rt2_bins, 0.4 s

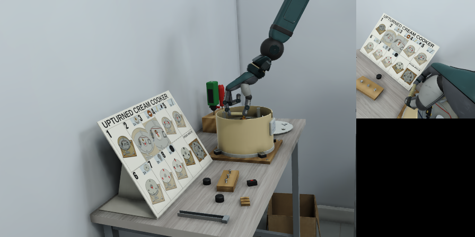R 354 -457 189, 25 5 -97, 20 -98 1, 21, tips 15 22 124, 15 72 125, 7 44 64. Base. Camera 1490 23 499, -82 -52 -25, -51 86 -10

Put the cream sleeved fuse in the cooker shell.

0 71 102 121 126 137 110 239 128 128 128 128 128 128 128 128 128 128 128 128
